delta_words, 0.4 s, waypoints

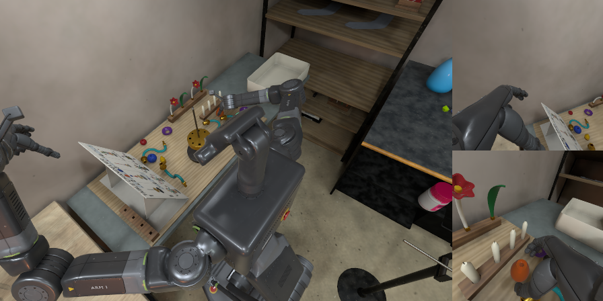R -71 975 1012, -40 91 14, 34 0 94, 63, tips 15 8 124, 24 86 126, 6 86 125, -10 40 66, -22 39 60. L -519 490 403, 15 88 45, 80 16 -58, 96, tips 15 12 123, 23 -106 124, 6 -106 125, -10 -40 66, -22 -39 60. Base. Camera 1876, -4 80 59, 100 4 0

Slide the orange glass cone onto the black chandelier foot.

R left 9 down 20 away 4 tipaway 0t500500500i500500500m500499500r500500500l501500500 L left 1 tipaway 0t500500500i500500500r500500500l500500500 B500499500
